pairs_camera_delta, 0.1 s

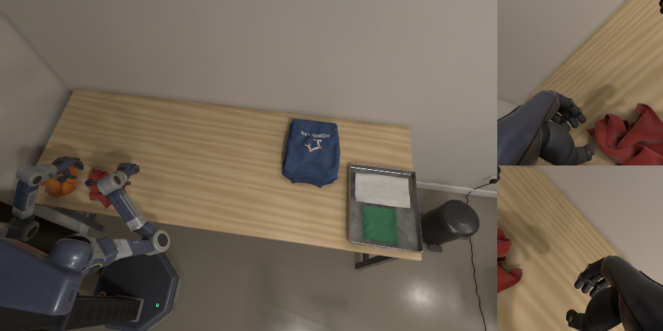R -553 57 1356, 1 42 91, -6 -91 42, 34, tips 15 22 124, 21 71 125, 4 72 125, -12 72 122, -27 74 109. L -802 32 1370, 1 42 91, -29 87 -40, 34, tips 15 -23 125, 21 -71 125, 4 -72 125, -13 -72 121, -28 -73 109. Base. Camera 1460, -1 -42 -91

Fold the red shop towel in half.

R: position x=+1 y=+0 z=+0 rotation rx=+0.0 ry=-0.1 rz=+0.0 grip=+1 thumb thumb_x=+0 thumb_y=+0 thumb_z=+0 index index_x=+0 index_y=+0 index_z=+0 middle middle_x=+0 middle_y=+0 middle_z=+0 ring ring_x=+0 ring_y=+0 ring_z=+0 little little_x=+0 little_y=+0 little_z=+0 | L: position x=+1 y=+0 z=+0 rotation rx=+0.0 ry=-0.1 rz=+0.0 grip=+1 thumb thumb_x=+0 thumb_y=+0 thumb_z=+0 index index_x=+0 index_y=+0 index_z=+0 middle middle_x=+0 middle_y=+0 middle_z=+0 ring ring_x=+0 ring_y=+0 ring_z=+0 little little_x=+0 little_y=+0 little_z=+0 | base forward=+0 left=+8 turn_left=+0.0
